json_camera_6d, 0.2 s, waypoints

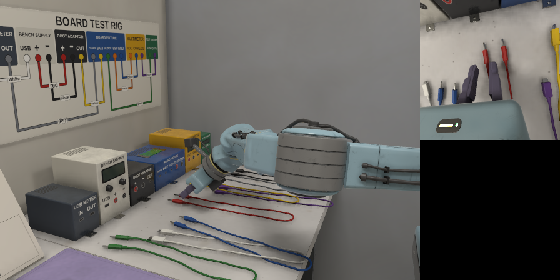R -54 130 948, -66 62 43, 37 -23 90, 21. Base. Camera 393, 0 -97 -24
{"arm": {"position": [-0.054, 0.130, 0.948], "rotation": [-0.658, -0.749, 0.079, 0.370, -0.229, 0.900], "gripper": 0.021}, "base": [0.000, 0.000, 0.000]}

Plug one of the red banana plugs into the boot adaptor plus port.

{"arm": {"position": [-0.067, 0.147, 0.957], "rotation": [-0.657, -0.750, 0.076, 0.366, -0.229, 0.902], "gripper": 0.021}, "base": [0.000, 0.000, 0.000]}
